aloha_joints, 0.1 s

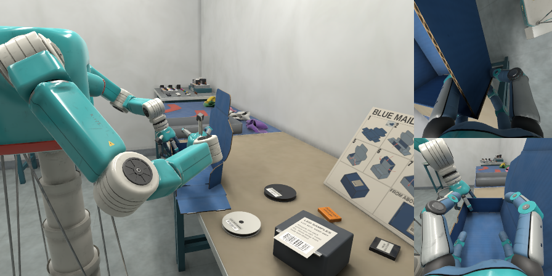R joints 27 40 -40 96 120 -41 59, 444 -75 940, 16 97 -19, 67 -25 -70, 99, tips 0 -57 123, 56 0 123, 0 55 124, -56 0 123. L joints 42 33 -63 111 34 -85 94, 410 111 825, 32 -9 -94, -90 -33 -28, 21, tips 0 24 122, 15 0 120, 0 -11 119, -6 0 117. Torso joints 494. Base. Camera 155 -936 1229, 34 89 -29, 93 -36 0
[0.724, 0.578, -1.095, 1.931, 0.597, -1.480, 1.639, 0.17, 0.000, 0.024, 0.122, 0.015, 0.000, 0.120, 0.000, -0.011, 0.119, -0.006, 0.000, 0.117, 0.464, 0.702, -0.699, 1.678, 2.094, -0.708, 1.030, 0.78, 0.000, -0.057, 0.123, 0.056, 0.000, 0.123, 0.000, 0.055, 0.124, -0.056, 0.000, 0.123, 0.494, 0.000, 0.000, 0.000]

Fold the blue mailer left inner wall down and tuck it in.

[0.724, 0.576, -1.096, 1.927, 0.593, -1.478, 1.639, 0.05, 0.000, 0.015, 0.119, 0.003, -0.002, 0.113, 0.000, -0.003, 0.115, -0.001, -0.002, 0.114, 0.518, 0.637, -0.751, 1.645, 2.038, -0.655, 1.076, 0.79, 0.000, -0.057, 0.123, 0.057, 0.000, 0.123, 0.000, 0.056, 0.124, -0.056, 0.000, 0.123, 0.494, 0.000, 0.000, 0.000]
